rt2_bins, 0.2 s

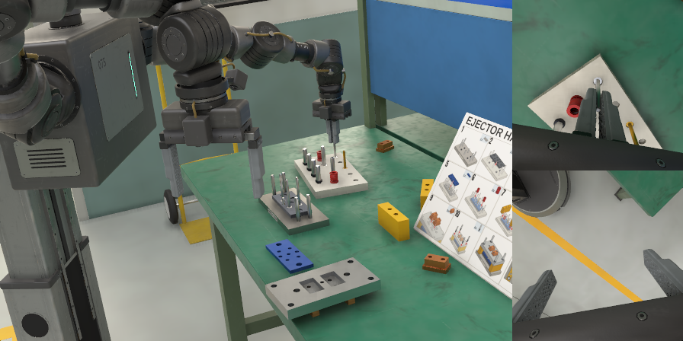R 411 -389 1221, 0 0 -100, 99 -13 0, 110. L 487 724 901, 0 0 -100, 88 -48 0, 6. Base. Camera 646 -1220 1568, -19 91 -36, 98 16 -11

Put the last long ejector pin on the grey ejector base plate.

0 128 128 128 128 128 128 0 128 128 128 128 128 128 255 128 128 128
